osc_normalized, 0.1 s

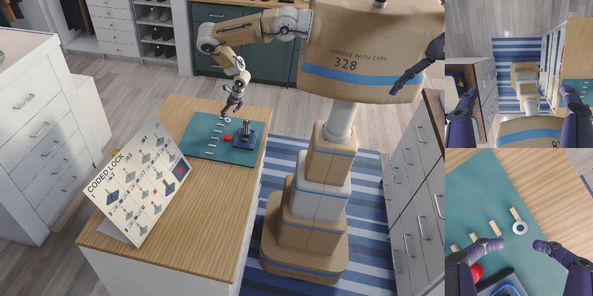R -105 -501 61, -10 -24 -97, -81 58 -6, 40, tips 0 -29 130, 0 28 130. L 396 82 616, 1 0 -100, 0 -100 0, 126, tips 0 75 146, 0 -74 147. Base. Camera 1119 -257 1062, -69 -16 -70, -22 98 -1

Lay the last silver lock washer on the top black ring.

[-0.008, -0.008, -0.036, -0.001, 0.008, 0.021, 0.37, 0.000, 0.000, 0.000, 0.000, 0.000, 0.000, 0.002, 0.001, -0.001, 0.000, 0.000, 0.000, -1.00, 0.000, 0.000, 0.000, 0.000, 0.000, 0.000, 0.000, 0.000, 0.000]
